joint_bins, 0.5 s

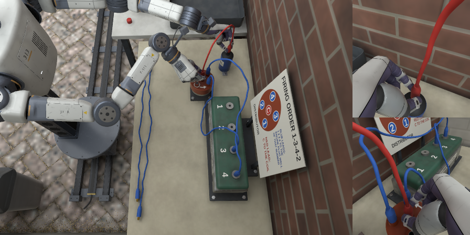R joints 65 -1 -57 66 -1 -95 126, 741 -13 153, 61 20 -77, 35 -94 3, 3, tips 16 35 123, 16 61 124, 7 45 62, -10 44 55, -22 42 51. L joints 78 12 -70 41 41 -48 91, 860 121 147, 41 -48 -78, -76 -65 0, 3, tips 17 -35 124, 16 -60 125, 6 -45 63, -10 -43 56, -22 -42 51. Torso joints 623. Base. Camera 666 -543 1031, -3 36 -93, 100 0 -3

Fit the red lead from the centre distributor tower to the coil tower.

129 130 130 135 129 122 125 18 127 105 137 124 150 137 128 128 128 128 128 128 128 128 128 130 132 129 138 127 122 131 18 126 152 137 123 105 137 128 128 128 128 128 128 128 128 128 128 128 128 128
